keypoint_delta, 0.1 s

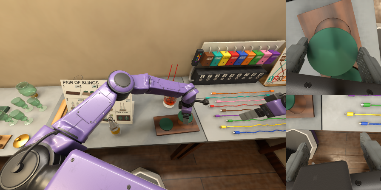R 472 418 235, -7 97 25, 97 0 26, 94. L 271 614 334, 24 97 -9, -37 0 -93, 88. Base. Head 20 51. Camera 1536, 0 78 63, 100 0 0

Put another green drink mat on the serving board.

R500500500 L505504498503499509496499491 B500500500 E500500
